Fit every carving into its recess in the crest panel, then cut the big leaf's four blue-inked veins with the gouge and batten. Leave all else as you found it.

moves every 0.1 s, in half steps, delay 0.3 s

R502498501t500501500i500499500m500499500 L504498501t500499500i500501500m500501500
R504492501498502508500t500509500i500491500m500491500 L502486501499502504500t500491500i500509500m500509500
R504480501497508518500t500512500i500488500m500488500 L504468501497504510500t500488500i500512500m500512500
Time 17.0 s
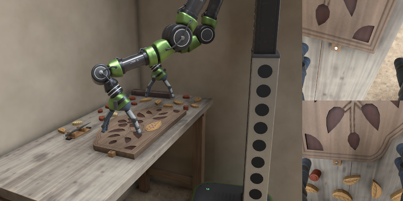C517 R509613650500600500404500530126t500425646i512574647m488574647e574534673 L467613528500600500596500471126t500575645i512426647m488426647e527526559

R508464502493514531500t500511499i500489499m500489499 L504450501495508517500t500489500i500511500m500511500
R508446502490518541500t500510499i500490499m500490499 L507438504490514526500t500489500i500511500m500511500
R510424503488520547500t500511500i500489500m500489500 L510424503488518534500t500489500i500511500m500511500
R510402503486522546500t500512500i500488500m500488500 L509410505485520537500t500489500i500511500m500511500
R507402504488516534500t500512500i500488500m500488500 L508410502487516528500t500489500i500511500m500511500
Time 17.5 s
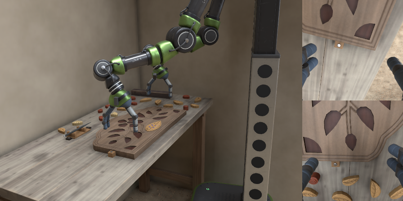C517 R509610650490600498406491534105t500438646i512560647m488560647e579536674 L467609527495600499595505468106t500562646i512439647m488439647e532529560

R503422503493508515500t500512500i500488500m500488500 L504426501494508513500t500489500i500511500m500511500
R500452500t500507500i500494500m500494500 L501452502499502502500t500497500i500503500m500503500
R498476499t500510500i500493500m500493500 Lt500485498i500512499m500512499
Rt500504500i500496500m500496500 L498490499t500498500i500502500m500502500
Rt500509499i500493500m500493500 Lt500485498i500512499m500512499
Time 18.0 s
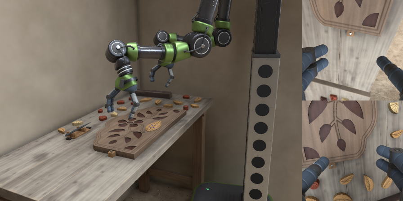C517 R510593650467594493415473545070t500456645i512543647m488543647e597539678 L468593528476597493589519458072t500545646i512456647m488456647e547536566

R506498502t500520496i500484498m500484498 Lt500503500i500498500m500498500
Rt500499500i500499500m500499500 L506496502
Li500495500m500495500
Li500498500m500498500
hold
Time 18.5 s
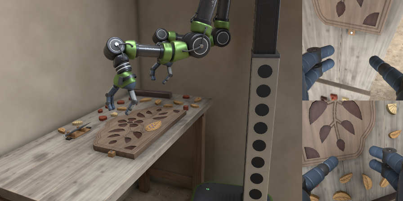C517 R509591650468594494414474545040t500473644i512530646m488530646e597539678 L467591528477597493589518458057t500537645i512463646m488463646e547535566

R502500501 L504498501
R504500501
hold
hold
hold
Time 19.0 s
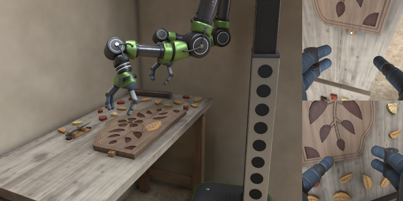C517 R509591650468595494414474545057t500462645i512536647m488536647e597539678 L468591528477597493589518458064t500541645i512460646m488460646e547536566

hold
hold
B501505498
B503512494
B506520489
B508528485
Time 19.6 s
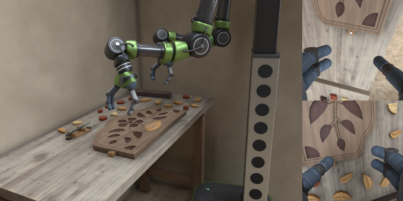C517 R509591650468594494414474545057t500462645i512536647m488536647e597539678 L468591528477597493589518458064t500541645i512460646m488460646e547536566

B511536481
B513543477
B514548474
L500500498 B515552472
B517556470
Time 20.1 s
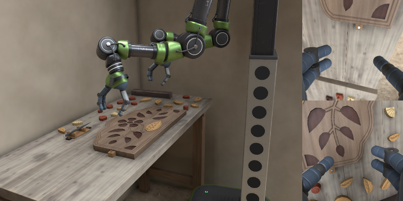C517 R504591645468594495416474548057t500462645i512536647m488536647e593539669 L458591525477597494587518454064t500541645i512460646m488460646e538536558

B518559468
B519562467
B519563467
B519563467
B519561467
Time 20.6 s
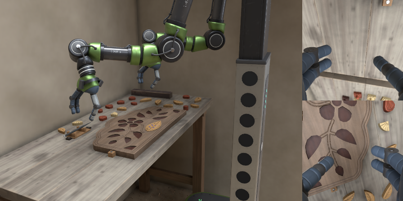C517 R489591630467594499423474558057t500462645i512536647m488536647e578539641 L428591516476597497581518444064t500541645i512460646m488460646e509536539

B518559468
B517556470
R506498504500500500500 B516552472
B514546475
B512540478
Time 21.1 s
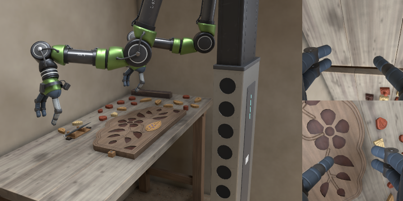C517 R470591616468595503430474567057t500462645i512536647m488536647e561539617 L396591511476597500574518435064t500541645i512460646m488460646e480536524

B510534482
B508527485
B505519490
B503511494
hold
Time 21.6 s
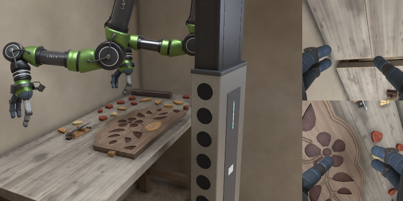C517 R457591609468595506436474572057t500462645i512536647m488536647e548539603 L374591510477597502568518429064t500541645i512460646m488460646e461536517

hold
hold
hold
hold
hold
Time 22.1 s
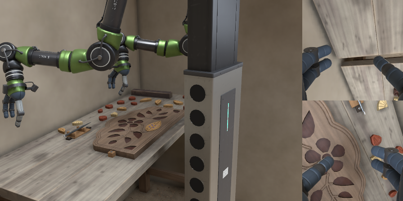C517 R455591608468595506437474573057t500462645i512536647m488536647e547539602 L370591510476597502567518428064t500541645i512460646m488460646e458536516

R500500498
hold
hold
hold
R504502502 L504500502
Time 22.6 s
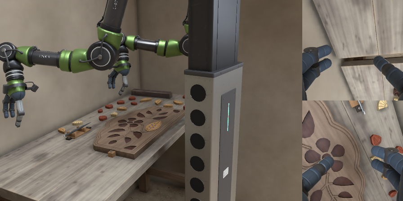C517 R454591608468595506437474573057t500462645i512536647m488536647e546539602 L370591510476597502567518428064t500541645i512460646m488460646e458536516

R502510500e498512500 L502510500e498510500
R502526500e498528500 L502526500e498526500
R502544500e498544500 L502544500e498544500
R502560500e498554500 L502558500e498552500
R502566500e498556500 L502566500e498556500
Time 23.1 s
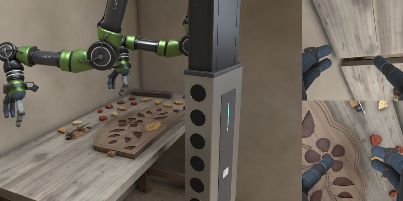C517 R455592608468595506437474573057t500462645i512536647m488536647e546541602 L370592510476597502567518428064t500541645i512460646m488460646e458537516

R502564500e498556500 L502562500e498556500
R502558500e498556500 L502556500e498556500
R504556500e500556500 L502554500e498556500
R504552500e498556500 L502552500e500556500
R504554500e498556500 L504552500e500556500
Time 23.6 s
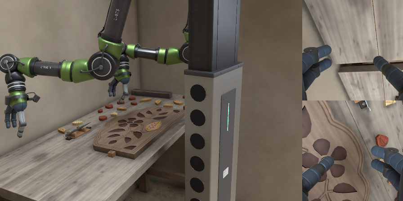C517 R454604608468595506437474573057t500462645i512536647m488536647e546552602 L370604510477597502567518428064t500541645i512460646m488460646e458548516

R502552502e498556500 L504552500e500556500
R502550502e498556500 L504550502e500556500
R502540502e498554500 L502538502e498554500
L502522502
hold
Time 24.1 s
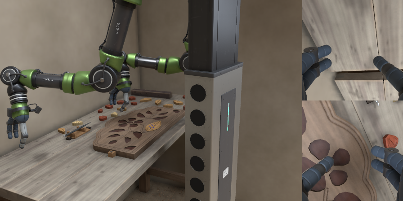C517 R455615608468595506437474573057t500462645i512536647m488536647e546563602 L370615510476597502567518428064t500541645i512460646m488460646e458559516

hold
hold
R529490532503502508500 L521486536503492516500
R556478565506502518500 L543472575507484532500
R585468599513504529500 L564460613518474549500
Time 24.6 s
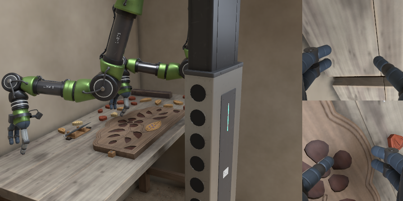C517 R455619608468595506437474573057t500462645i512536647m488536647e546567602 L370619510476597502567518428064t500541645i512460646m488460646e458563516

R604462613519504536500 L576456634529462554500
R613464620527500534500 L581460643542450546500
R617468620535496527500 L579466646551438532500
R617474620539490515500 L575476644557430513500
R617480620542486502500 L571484642560426495500
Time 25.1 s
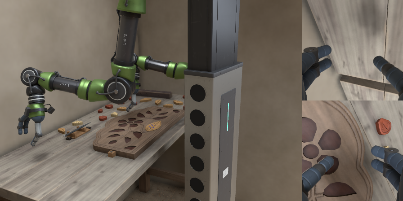C517 R467614623454588513444460572057t500462645i512536647m488536647e565567596 L379613528453588506570541441064t500541645i512460646m488460646e479567516

R621486618541482490500 L569492640556426479500
R625490617540478478500 L569498642551426465500
R629494615535476469500 L569504646542430452500
R628498613531474461500 L570510652531434441500
R630502611522474454500 L570518654514444434500
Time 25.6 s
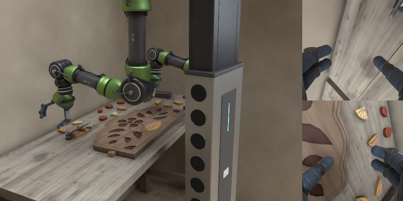C517 R490610648446579529441440554057t500462645i512536647m488536647e573564583 L393609556444582510583556498064t500541645i512460646m488460646e486568514

R632508609514476451500 L570526656502452434500
R634512607506480449500 L570530658491460439500
R636516604498484450500 L570534658485464445500
R638520602490488455500 L572532658488460459500
R641524600482492457500 L574530656496452474500
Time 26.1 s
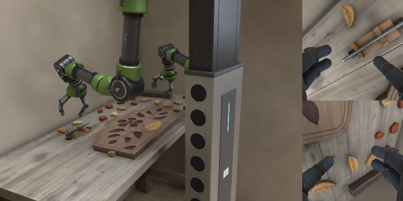C517 R515610670462586534419451532057t500462645i512536647m488536647e564566584 L407613586476597505589520541064t500541645i512460646m488460646e471566526

R643530596473498462500 L578530656503446486500
R643534594465504467500 L576530652507442493500
R642540590459510473500 L568530635510446497500
R640542586458514478500 L554526612510454499500
R627538575466512483500 L535520573508468499500
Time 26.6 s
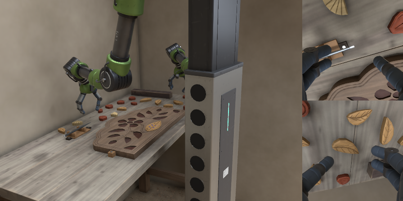C517 R540614688484595525407476529057t500462645i512536647m488536647e557568596 L420619614498600495578504563064t500541645i512460646m488460646e464562539

R606530561479506488500 L517510539
R572518538
hold
hold
hold
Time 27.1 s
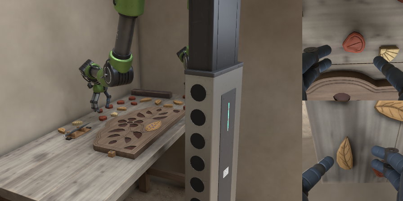C517 R568623705498600500407498538057t500462645i512536647m488536647e555564625 L431624635500600499556500583064t500541645i512460646m488460646e466560547

hold
hold
hold
hold
R498496496 L497498494
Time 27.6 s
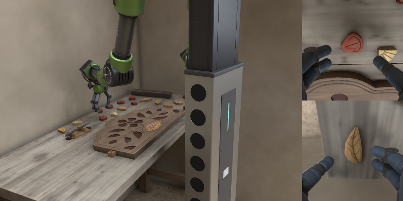C517 R571624706500600500407500538057t500462645i512536647m488536647e555564626 L431624635500600500556500583064t500541645i512460646m488460646e466560547

hold
hold
hold
L500498498
hold
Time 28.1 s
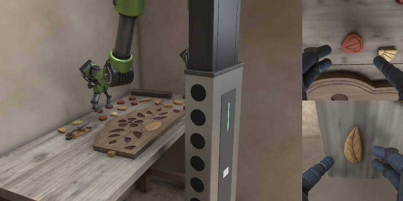C517 R571624706500600500407500538057t500462645i512536647m488536647e555564626 L430624635500600500556500583064t500541645i512460646m488460646e466560546

hold
R500536498t500508500i500492500m500492500
R500572498502498500500t500512500i500488500m500488500
R500582496t500512500i500488500m500488500
R500564496t500502500i500498500m500498500
R500536496t500506499i500496499m500496499
Rt500501500i500499500m500499500
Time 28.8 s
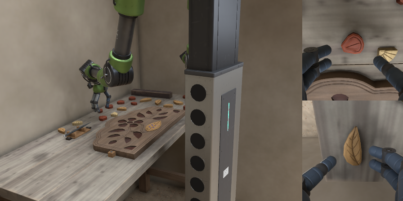C517 R571630706500600500407500537041t500471645i512528647m488528647e555564627 L430624635500600500556500583064t500541645i512460646m488460646e466560546

Rt500504499i500496499m500496499
Rt500506498i500495499m500494499
Rt500508498i500494499m500493499
hold
R502490498
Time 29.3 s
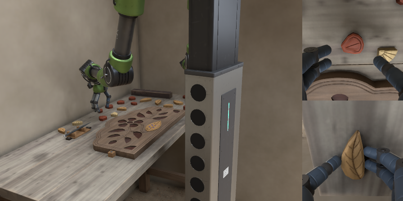C517 R571637706500600500407500537031t500475645i512524646m488524646e555564627 L430624635500600500556500583064t500541645i512460646m488460646e466560546

R502478498m500493498
R500458498i500494498
R495440494500502500500
R472432476506514499500
R446430455514526501500
R422434433533532507500
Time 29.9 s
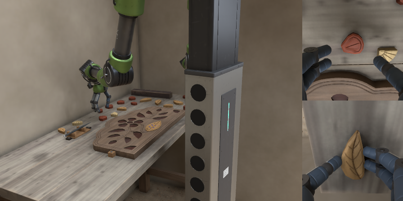C517 R571634706500600500407500537031t500476645i512523646m488524646e555564627 L430624635500600500556500583064t500541645i512460646m488460646e466560547

R411436420551530514500
R404442408560536525500
R399446405561546535500
R399456407550560544500
R404466412535568551500
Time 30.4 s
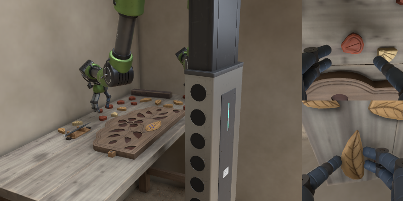C517 R559620697498598520415488551031t500475645i512523646m488524646e555568605 L430624635500600500556500583064t500541645i512460646m488460646e466560546

R411478420519574555500
R415484425507576558500
R419490429495578557500
R422494431485578556500
R422498431472578551500
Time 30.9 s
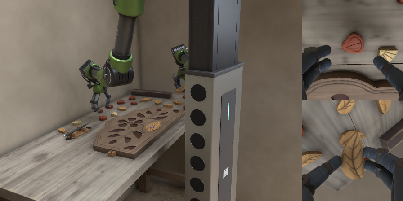C517 R541613681487586549445453569031t500475645i512523646m488524646e560566583 L430624634500600500556500583064t500541645i512460646m488460646e466560547

R420500431462578548500
R415506429451574538500
R409512426442572529500
R399520421435566516500
R392528413430562502500
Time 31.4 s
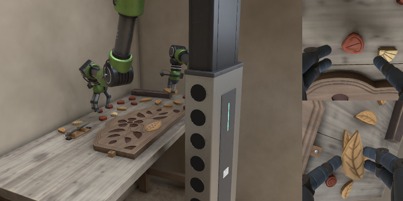C517 R523612666484587547512455588031t500475645i512523646m488524646e565564576 L430624634500600500556500583064t500541645i512460646m488460646e466560547

R383534404435562492500
R379538398442564485500
R382538394461574489500
R388536395475582494500
R405532406490580499500
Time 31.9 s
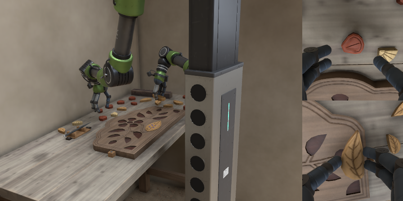C517 R505616651492598516551490585031t500475645i512523646m488524646e565566585 L430624635500600500556500583064t500541645i512460646m488460646e466560547

R425528424496570502500
R451520450498548504500
hold
hold
hold
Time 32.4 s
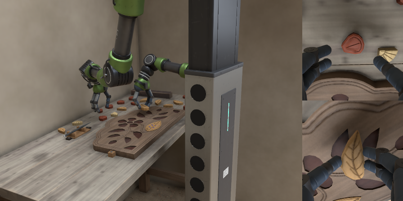C517 R485623632502600500586498551031t500475645i512523646m488524646e569566590 L430624634500600500556500583064t500541645i512460646m488460646e466560547

hold
R500498498500500502500
R500504500 L502520498500502500500t500492500i500508500m500508500
R498514502500502500500 L502558500498506502500t500488500i500512500m500512500
R498524504 L502578502t500488500i500512500m500512500
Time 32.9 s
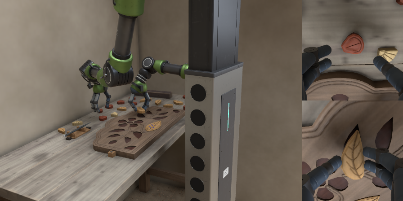C517 R482624629500600500592500540031t500475645i512523646m488524646e571566590 L430624635500600500556500583064t500541645i512460646m488460646e466560547

R498528502 L502572502500506502500t500498500i500502500m500502500
R500528500 L500548502t500494499i500504499m500504499
R502528498 L502526498t500499500i500501500m500501500
R502522498 L502510498500500500500t500496500i500504500m500504500
Lt500494499i500505499m500506499
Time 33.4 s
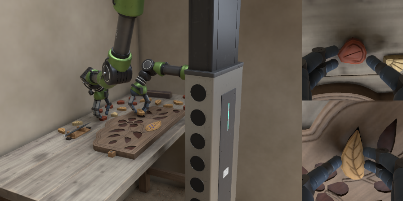C517 R481628630500600499592500539031t500475645i512523646m488524646e570566591 L430635635499600500559501581042t500530645i512470646m488470646e464558549

Lt500492498i500506499m500507499
L500500498
Lt500492498i500507499m500507499
hold
Rt500505499i500496500m500495499 L500498498
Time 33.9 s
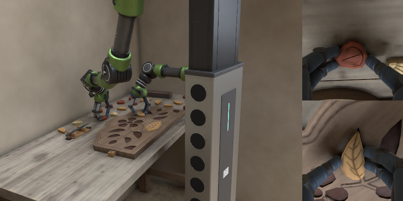C517 R481631630500600499592500540031t500476645i512523646m488524646e570566591 L430637635500600499559501581038t500528645i512473646m488472647e464558550

Rt500502500i500499500m500498500 L500490498t500495499i500504499m500505499
R502504498t500499500i500501500m500501500 L500478498
Rt500498500i500502500m500502500 L502458500
R502504498t500496500i500503500m500504500 L504442498500504500500
R502500498t500495500i500505500m500505500 L509436491500524500500
R502494498t500487500i500513500m500513500 L514438481500548500500
R502470498t500486501i500515501m500514501 L520448474500570500500
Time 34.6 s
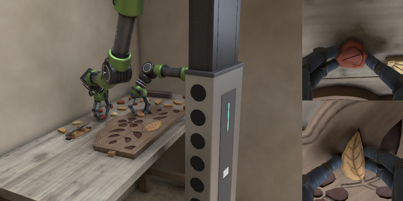C517 R481631630500600500592500540033t500475645i512524646m488525646e570566591 L430633635499600500559501581039t500528645i512472646m488472647e465558549

R504446502500496500500t500491501i500511501m500509501 L523456468500584500500t500494499i500505499m500506499
R515442515500478500500t500498500i500503500m500502500 L527464465500592500500t500493499i500506499
R529452530500454500500t500501500i500499500m500498500 L529470463504594504500t500492498m500507498
R540466545500430500500i500498500 L531472461511592511500
R549472554502416502500m500499500 L533472459520588518500
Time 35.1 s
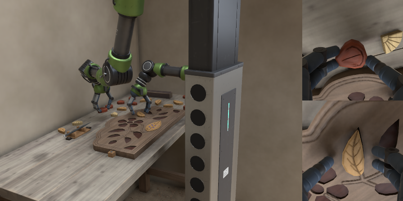C517 R481626630500600500591500541061t500461646i512539647m488539647e570566590 L433622631499600500585501553039t500528645i512473646m488472647e465559548

R556470561511410507500 L532468457529582528500
R564466565521412512500 L532470457535576537500
R566464562538418519500 L532472457536574543500t500494499m500506499
R566462560550426522500 L533476459532576545500t500493499m500507499
R561466555558428517500 L529480463526578546500t500495499i500504499m500505499
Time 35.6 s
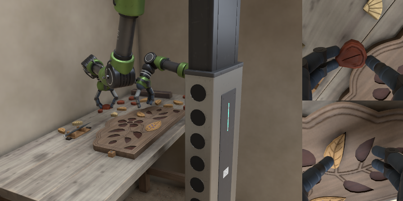C517 R490620640497600502561500579058t500462645i512537647m488537647e564567591 L439617624491598515599510496038t500528645i512473646m488472646e471563540

R557472551561428509500 L525484466518580547500
R550478548560426499500 L521490468510582545500
R546484544555424491500 L521494470504584546500
R542488540551422481500 L520496472498584544500
R539492537546420476500 L522498472494584543500
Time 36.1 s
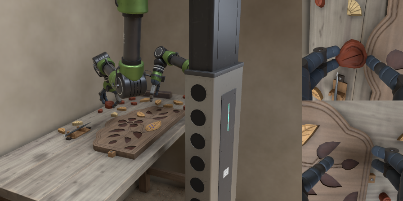C517 R502613652478593530516473595058t500462645i512537647m488537647e568565582 L444612617477587543576543452039t500528645i512473646m488472646e481567524

R537494537541420468500 L520500474488584541500t500493498i500505499m500506499
R535498537537418463500 L520502474481584540500t500492498i500506499
R535500537530418457500 L520504474475584538500m500507499
R535502537522420454500 L520506474471584535500t500492498
R536504541514420451500 L522510474467584531500
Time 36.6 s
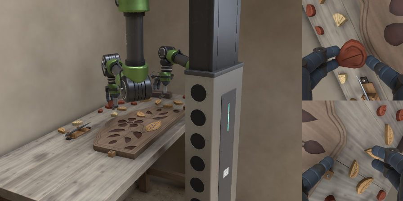C517 R510611661468584545463446575058t500462645i512537647m488537647e570564579 L448612612480582553523557421038t500528645i512473646m488472647e485568516

R538506543507422447500 L522514474462582527500i500507498
R540510547499422444500 L524518472456580524500
R543516550489424443500 L524522472452580520500
R547522556477428444500 L525526470447578515500
R549528560467430447500 L527532469443576509500
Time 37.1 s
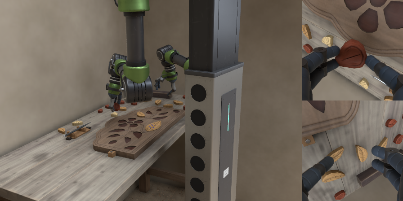C517 R516612669471587540419455538058t500462645i512537647m488537647e567565583 L452613608489588546468541414038t500528645i512473647m488472647e486568515

R556534567462428453500 L529536467444574505500
R560536571462424461500 L529538467450574500500
R562534569471418472500 L525534468466570499500t500495499i500504499m500505499
R560528563484414483500 L522526472480562500500
R553524554493418491500 L514516479492544501500
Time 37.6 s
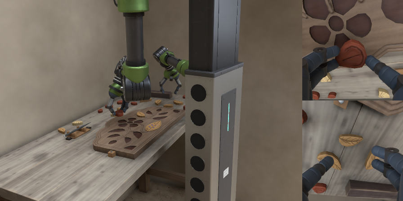C517 R526618681492599512401493489058t500462645i512537647m488537647e556568599 L457620601498599512420505440038t500528645i512473646m488472647e485568519

R542518542500430496500 L509506487498524500500
R526512526502454498500
R513506513 L500500498
R504502504502490500500
hold
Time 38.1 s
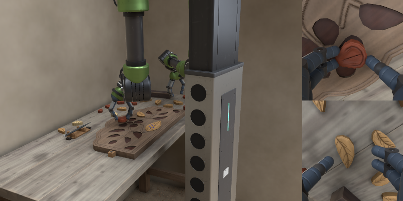C517 R537623693500600499420500440058t500462645i512537647m488537647e555568602 L461624596500600500405500469039t500528645i512473646m488472647e486568516

hold
hold
R502536500500496502500t500508500i500492500m500492500 L502508498
R502572502500494502500t500512500i500488500m500488500 L502518500502498500500
R502582500t500512500i500488500m500488500 L500526500
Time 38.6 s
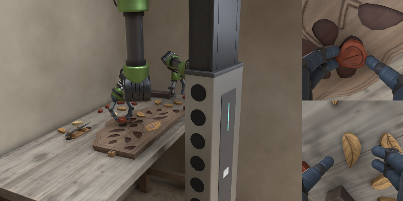C517 R538624694501600500425500434058t500462645i512537647m488537647e555568601 L461625596500600500405500470039t500528645i512473646m488472647e486568516

R500564500t500502500i500498500m500498500 L500528500
R500536498t500506499i500495499m500496499 L500528500
Rt500501500i500499500m500499500 L502526498
Rt500505499i500496499m500496499 L502518498
Rt500507498i500494499m500495499
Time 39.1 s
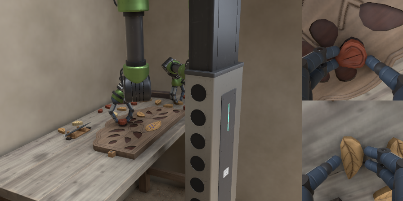C517 R538636694500600500426500432037t500473646i512526647m488526647e555568602 L461629597500600501405500469039t500528645i512473646m488472647e486568516

Rt500508498i500493499m500494499
Lt500493499i500505499m500506499
Rt500508498i500493498m500494499
Lt500492498i500506499m500507498
R502494498 L500504498t500496499i500503499m500504499
